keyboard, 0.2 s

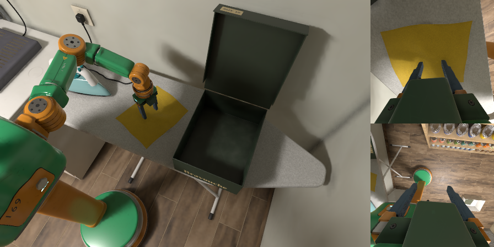R -262 444 -139, 0 100 0, -40 0 -92, 80. L -160 802 487, -1 100 0, -70 -1 -71, 48. Camera 1722, -2 88 47, 100 2 0

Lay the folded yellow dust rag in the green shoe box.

L> d2 f1 w1
